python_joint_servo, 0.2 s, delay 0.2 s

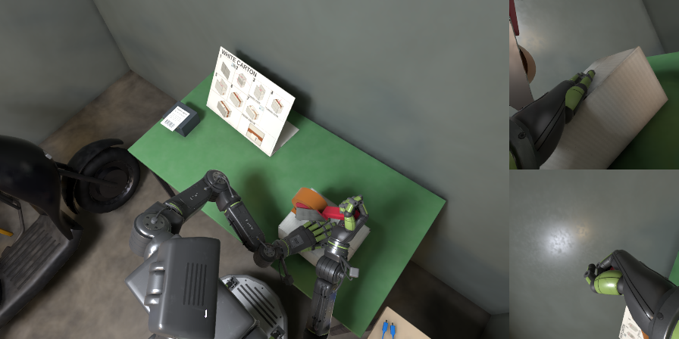R joints 15 14 -20 123 -6 -17 148, 501 -82 431, 34 69 64, 93 -33 -13, 0, tips 36 65 102, 21 42 64, 5 40 64, -10 36 61, -22 34 59. L joints 54 17 -101 112 -15 -82 92, 422 -62 77, 44 -12 -89, -85 26 -45, 30, tips 56 -104 74, 27 -143 97, 4 -154 102, -18 -145 97, -40 -123 85. Torso joints 450. Base. Camera 100 -214 1311, 27 37 -89, 72 -69 -7
right.servo_j([0.259, 0.252, -0.344, 2.154, -0.100, -0.297, 2.579])
right.gripper.move(0.000)
right.move_thumb(0.036, 0.065, 0.102)
right.move_index(0.021, 0.042, 0.064)
right.move_middle(0.005, 0.040, 0.064)
right.move_ring(-0.010, 0.036, 0.061)
right.move_little(-0.022, 0.034, 0.059)
left.servo_j([0.943, 0.295, -1.765, 1.947, -0.256, -1.431, 1.603])
left.gripper.move(0.030)
left.move_thumb(0.056, -0.104, 0.074)
left.move_index(0.027, -0.143, 0.097)
left.move_middle(0.004, -0.154, 0.102)
left.move_ring(-0.018, -0.145, 0.097)
left.move_little(-0.040, -0.123, 0.085)
torso.move(0.450)
base.move(0.000, 0.000, 0.000)

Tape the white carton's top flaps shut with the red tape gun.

right.servo_j([0.261, 0.274, -0.348, 2.147, -0.095, -0.288, 2.573])
right.move_thumb(0.035, 0.071, 0.099)
right.move_index(0.021, 0.045, 0.058)
right.move_middle(0.006, 0.041, 0.061)
right.move_ring(-0.011, 0.042, 0.050)
right.move_little(-0.022, 0.040, 0.044)
left.servo_j([0.988, 0.376, -1.789, 2.102, -0.201, -1.400, 1.543])
left.gripper.move(0.028)
left.move_index(0.025, -0.142, 0.099)
left.move_middle(0.004, -0.151, 0.103)
left.move_ring(-0.017, -0.144, 0.097)
